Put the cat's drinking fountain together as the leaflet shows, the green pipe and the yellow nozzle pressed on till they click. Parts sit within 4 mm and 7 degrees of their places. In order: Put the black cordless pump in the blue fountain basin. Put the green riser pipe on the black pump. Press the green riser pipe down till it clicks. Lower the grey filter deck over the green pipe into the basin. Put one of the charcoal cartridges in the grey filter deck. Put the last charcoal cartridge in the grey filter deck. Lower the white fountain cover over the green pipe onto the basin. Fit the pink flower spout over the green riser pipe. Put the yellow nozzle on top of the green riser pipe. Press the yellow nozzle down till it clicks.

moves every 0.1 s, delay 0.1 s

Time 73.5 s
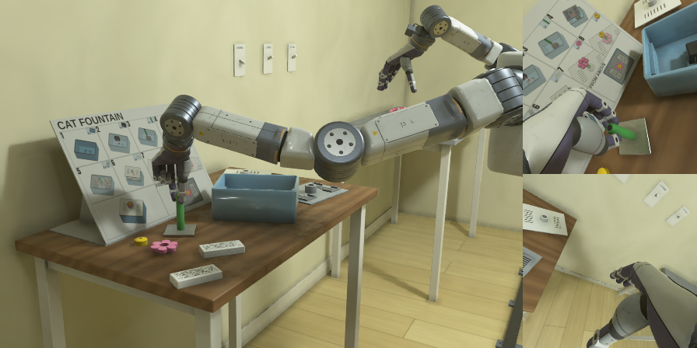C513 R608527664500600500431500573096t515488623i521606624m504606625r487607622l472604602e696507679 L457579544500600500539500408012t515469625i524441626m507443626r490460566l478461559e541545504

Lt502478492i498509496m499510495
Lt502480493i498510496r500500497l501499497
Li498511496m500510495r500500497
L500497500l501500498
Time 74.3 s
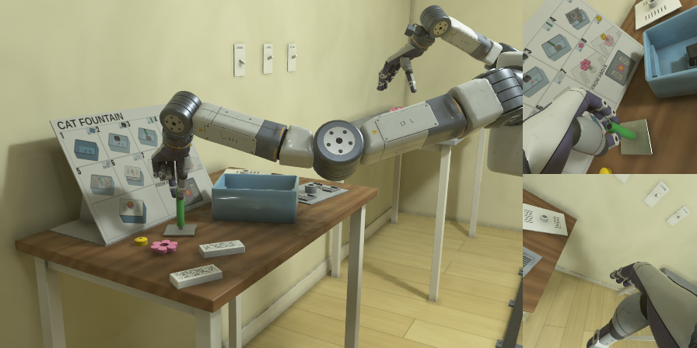C513 R608527664500600500431500573096t515488623i521606624m504606625r487607622l472604602e696507679 L457575544500600500539500408009t516466624i524441626m507443625r490460560l478460554e541543504

L510467508500494500500r500499497l500499498
L517463514500492500500
L525466520500491499500
L532473527500491499500t501481493r500499499l500499499
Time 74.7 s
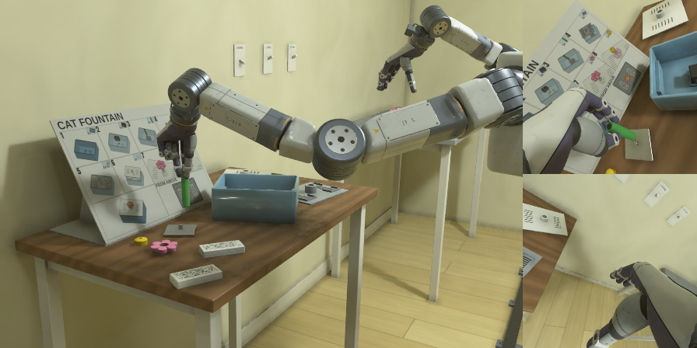C513 R608527664500600500431500573096t515488623i521606624m504606625r487607622l472604602e696507679 L462562549499600500547500412009t516466624i524441626m507443625r490459557l478459552e542544499

L536480530500491500500
L537487531501491500500
L539492532501491499500
L539497533500491499500
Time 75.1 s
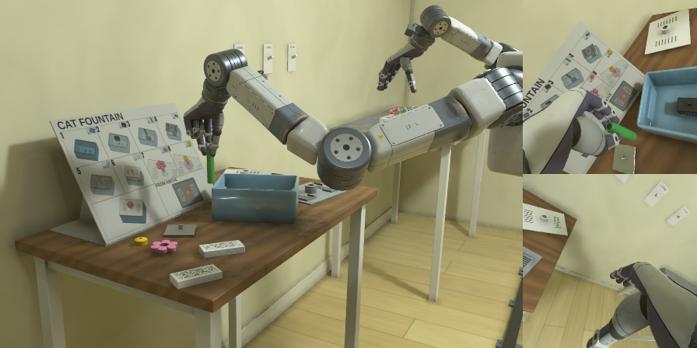C513 R608527664500600500431500573096t515488623i521606624m504606625r487607622l472604602e696507679 L478554561499600500559500419009t516466624i524441626m507443625r490458556l478458551e544549497

L539502533500491499500
L538508532500491499500
L537515531500492500500
L530520525500493500500
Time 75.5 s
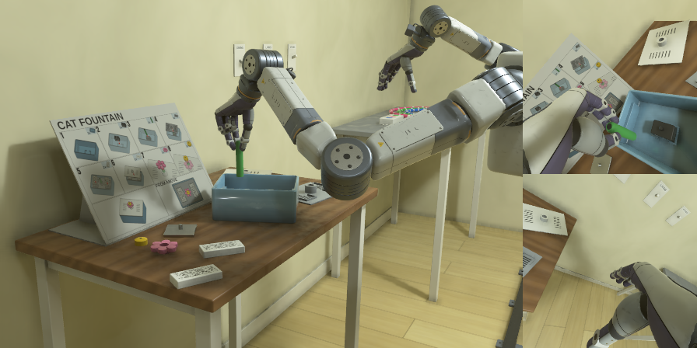C513 R608527664500600500431500573096t515488623i521606624m504606625r487607622l472604602e696507679 L494555575500600499569500427009t516466624i524441626m507443625r490458556l478458551e545554500

L519522516501495499500
L509518507
L503509502
L500501500500500500500
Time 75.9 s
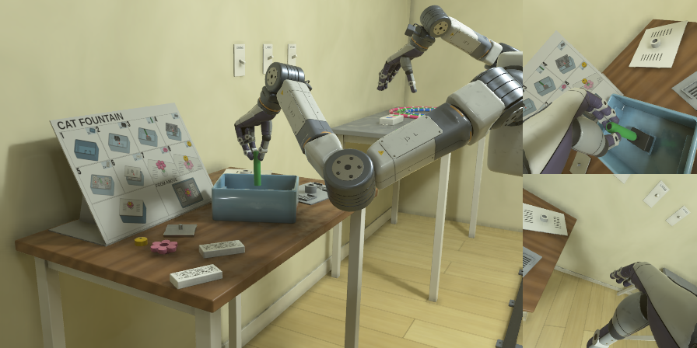C513 R608527664500600500431500573096t515488623i521606624m504606625r487607622l472604602e696507679 L501564581500600500573500432009t516466624i524441626m507443625r490458556l478458551e548559500

hold
hold
L499505500500500501500
L499509499501500503500
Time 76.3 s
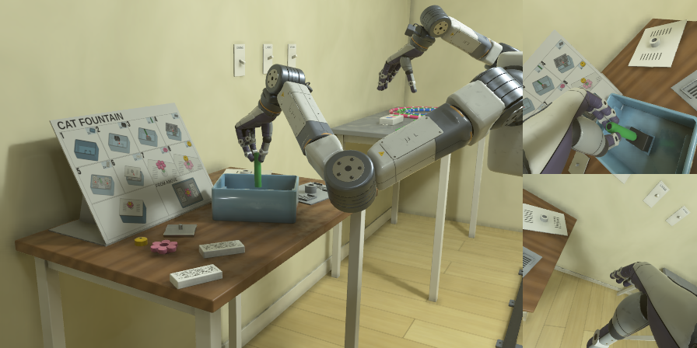C513 R608527664500600500431500573096t515488623i521606624m504606625r487607622l472604602e696507679 L501563581500600500573500432009t516466624i524441626m507443625r490458556l478458551e548559500

L500511499
L500510499
L500510500
L500508500
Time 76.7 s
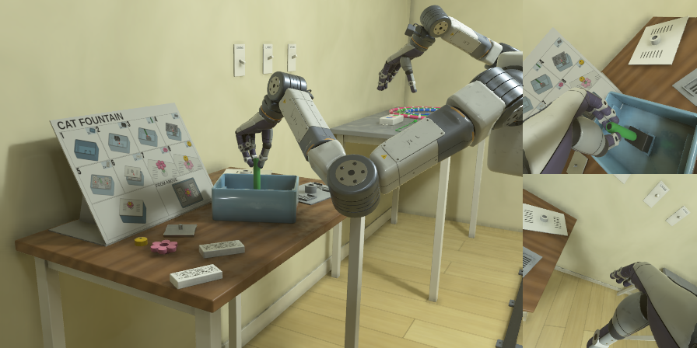C513 R608527664500600500431500573096t515488623i521606624m504606625r487607622l472604602e696507679 L501568581498600501573502432009t516466624i524441626m507443625r490458556l478458551e549561498

L500505500
hold
hold
hold
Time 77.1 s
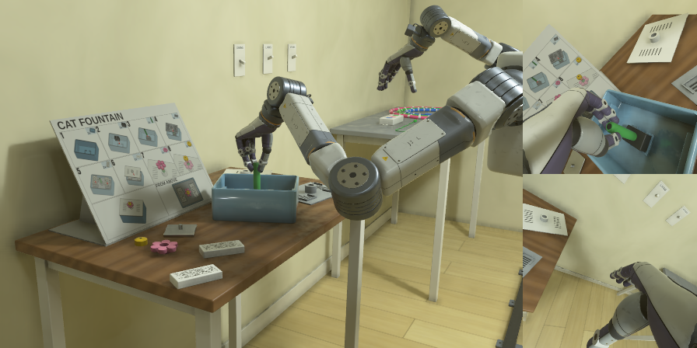C513 R608527664500600500431500573096t515488623i521606624m504606625r487607622l472604602e696507679 L501570581498600501573502432009t515466624i524441626m507443626r490458556l478458551e550562497

Lt500490497i499506498m499505498
L500499500t500499500i500501500m500501500
L500498500t500502500i500498500m500498500
L500498500t500504500i500495500m500496500
L500497500t500510499i500489499m500487499r500501502l500500501
L500496500t500514499i499485499m500482499r500503503l501503503
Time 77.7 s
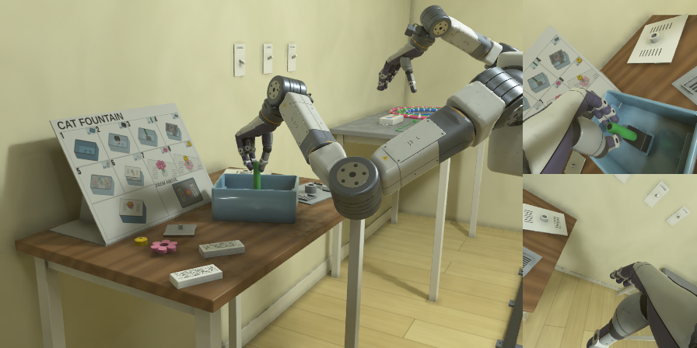C513 R608527664500600500431500573096t515488623i521606624m504606625r487607622l472604602e696507679 L501569581498600501573502432019t515471625i524436625m506438626r490458556l478458551e549561498

L499492501499500499500t500510500i499490500m500487500r500501506l500501503
L498488502499500497500t500505500m500494500r500501504l501502505
L494485506r500500503
L491486509t500499500r500500502l501501504
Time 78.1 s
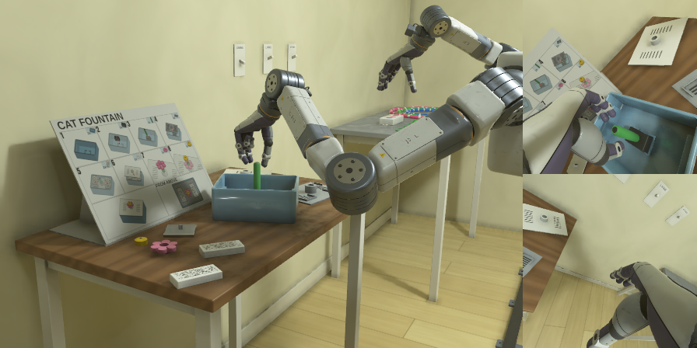C513 R608527664500600500431500573096t515488623i521606624m504606625r487607622l472604602e696507679 L500564582500600500573500432040t515481624i524426625m507426625r490460562l478461557e547559501

L490493511r500500502
L491500511r500500502
L495505506r500500502l500500501
L498508502r500500502l500500501
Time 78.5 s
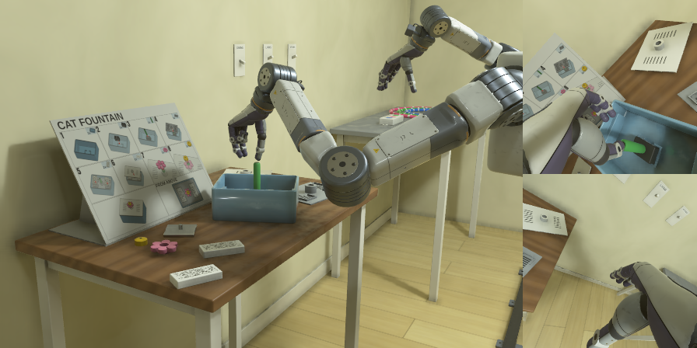C513 R608527664500600500431500573096t515488623i521606624m504606625r487607622l472604602e696507679 L496563586500600500573500432039t515480624i523426625m507426625r490460564l479461559e546558506

L500510500
L500512499
L500516500
L499520500
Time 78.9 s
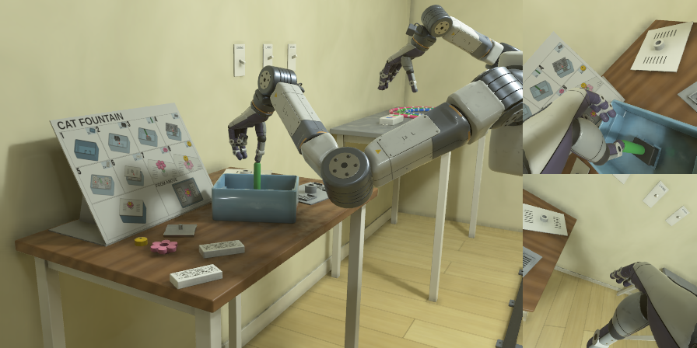C513 R609526664500600500431500573096t515488623i521606624m504606625r487607622l472604602e696507679 L497564586500600501573500432038t516479624i523426625m507426625r490460566l479461560e546559506

L498520500t498502501
L498518501499500500500
L498513501
L498506501
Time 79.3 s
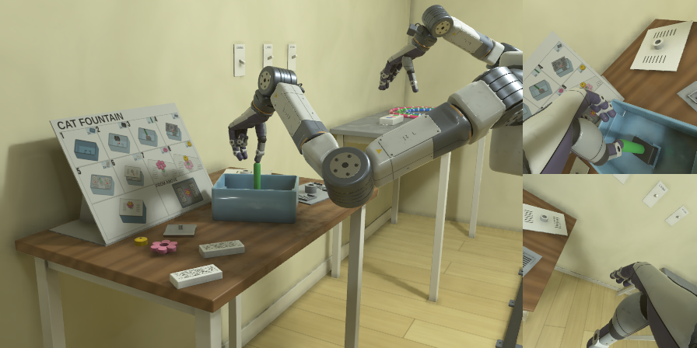C513 R609527664500600500431500573096t515488623i521606624m504606625r487607622l472604602e696507679 L497564586500600500573500432038t515479624i523426625m507426625r490460566l479461560e546559506

L498501500t500503502
L499496500
L500495499
hold
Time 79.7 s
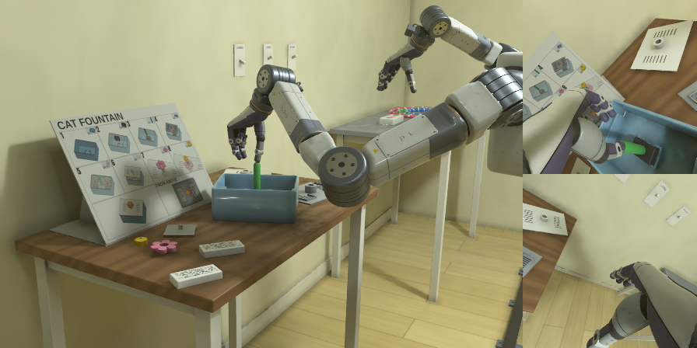C513 R608527664500600500431500573096t515488623i521606624m504606625r487607622l472604602e696507679 L496563586500600499573499432041t515482625i523426625m507426625r490460566l479461560e546558507

Lt500499499
hold
L500498501t500503499i500496500m500496500
L504489504500498500500t500508499i500491500m500491500
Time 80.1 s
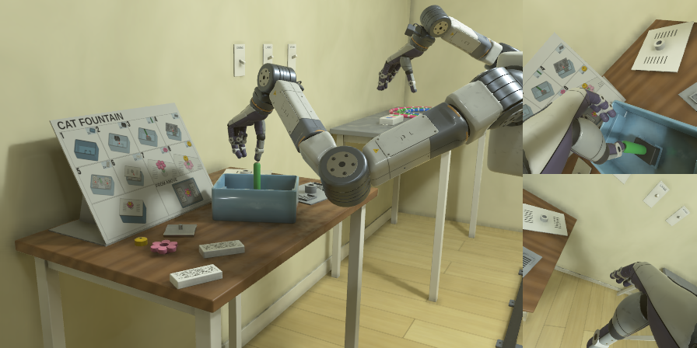C513 R608527664500600500431500573096t515488623i521606624m504606625r487607622l472604602e696507679 L496563586500600500573500432040t515481625i523426625m507426625r490460566l479461560e546558506

L511481510500496500500t500508500i500492500m500492500
L522486521500492500500
L533498531500489500500
L538510536500487500500
